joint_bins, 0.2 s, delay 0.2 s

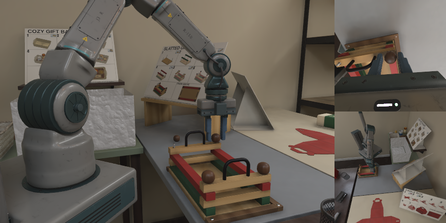R joints -5 35 -43 113 33 45 83, 461 -228 105, 0 -1 -100, 64 -77 0, 36. Torso joints 604. Base. Camera -311 -479 350, 86 47 -20, 48 -88 -2

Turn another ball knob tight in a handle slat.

145 123 150 127 110 125 55 85 128 128 128 128
